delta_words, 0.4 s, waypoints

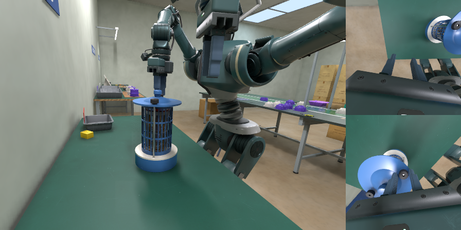R -47 68 634, -1 100 0, 41 1 91, 31. L 79 -12 367, 0 100 0, -10 0 99, 40. Base. Camera 320, 1 24 97, 100 -4 0

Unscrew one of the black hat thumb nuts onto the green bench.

R right 0 cw 27 L right 0 tipaway 0 B500500500
